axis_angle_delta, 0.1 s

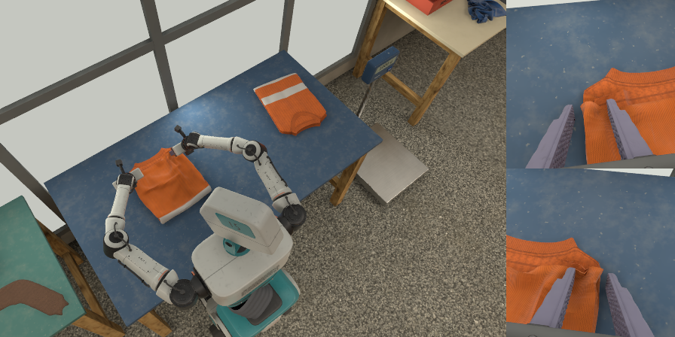R 738 -97 21, 53 18 -83, 11 -98 -15, 45. L 731 154 23, 53 -16 -83, -7 -99 15, 47. Base. Camera -295 249 1684, 38 -31 -87, -60 -80 3

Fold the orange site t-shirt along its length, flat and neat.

right position: 0.0 0.0 0.2; rotation: -0.59 0.80 0.11 0.2
left position: 0.0 0.0 0.0; rotation: 0.67 0.74 -0.01 0.4
base: 0.0 0.0 0.0
